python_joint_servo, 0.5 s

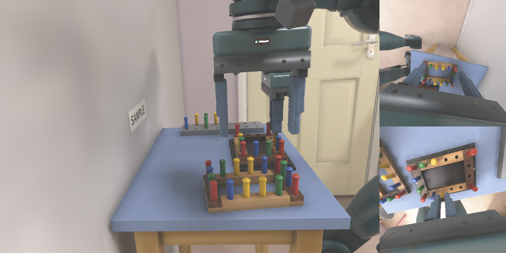R joints 99 29 -112 125 -94 71 -85, 320 -79 811, 0 0 -100, 0 -100 0, 11. L joints 103 46 -102 117 -83 84 -21, 399 168 891, 0 1 -100, 100 0 0, 80. Torso joints 306. Base. Camera 456 524 1001, 9 -95 -29, -99 -7 -7
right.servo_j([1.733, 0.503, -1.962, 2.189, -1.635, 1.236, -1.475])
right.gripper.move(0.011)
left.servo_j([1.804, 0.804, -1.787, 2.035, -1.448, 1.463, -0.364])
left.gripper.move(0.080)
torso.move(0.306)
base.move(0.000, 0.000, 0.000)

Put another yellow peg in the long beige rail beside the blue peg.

right.servo_j([1.710, 0.491, -2.012, 2.174, -1.682, 1.194, -1.467])
right.gripper.move(0.000)
left.servo_j([1.808, 0.803, -1.784, 2.033, -1.442, 1.467, -0.366])
torso.move(0.304)
